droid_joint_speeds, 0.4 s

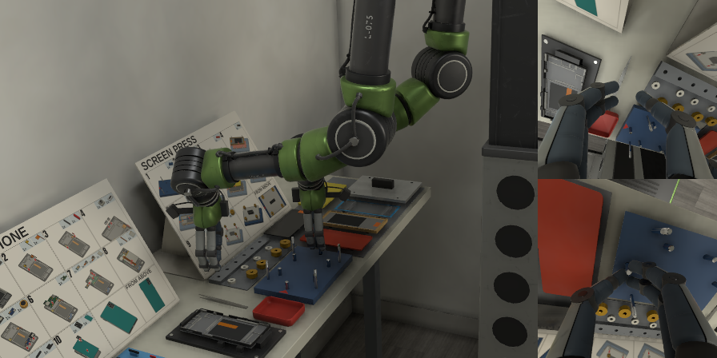R joints -45 0 73 -31 -91 -62, 342 -28 844, -6 6 -100, -35 94 7, 0, tips 0 -7 145, 12 10 147, -12 5 145. L joints 8 -1 81 41 -77 91, 465 207 893, 0 0 -100, 31 -95 0, 23, tips 0 21 146, 12 -20 147, -12 -20 147. Torso joints 843. Base. Camera -354 1346 1599, 47 -80 -36, -87 -48 -8

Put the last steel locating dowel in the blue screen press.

[0.00, 0.00, -0.02, 0.00, 0.01, 0.01, 1.00, 0.000, 0.000, 0.000, 0.000, 0.000, 0.000, 0.000, 0.000, 0.000, 0.00, 0.00, 0.00, 0.00, 0.00, 0.00, 0.82, 0.000, 0.000, 0.000, 0.000, 0.000, 0.000, 0.000, 0.000, 0.000, 0.000, 0.000, 0.000, 0.000]
